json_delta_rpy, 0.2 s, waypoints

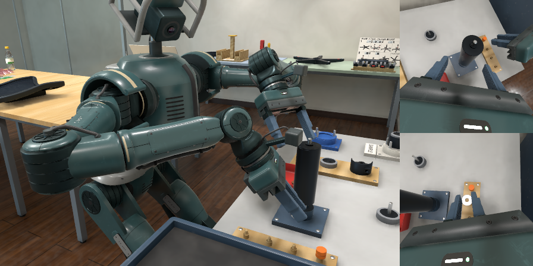R 519 -249 889, 62 14 -77, 25 -97 2, 23. L 467 -78 967, 53 -38 -76, -57 -82 1, 80. Base. Camera 610 -804 1245, -45 82 -35, 88 47 -1

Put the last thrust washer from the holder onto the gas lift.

{"right": {"position": {"x": -3.0, "y": 34.1, "z": 90.4}, "rotation": {"roll": -0.2, "pitch": 0.2, "yaw": 0.1}, "grip": 0.13}, "left": {"position": {"x": -23.7, "y": 93.4, "z": 23.5}, "rotation": {"roll": 0.3, "pitch": 0.4, "yaw": 0.0}}, "base": {"forward": -0.5, "left": 0.0, "turn_left": 0.0}}
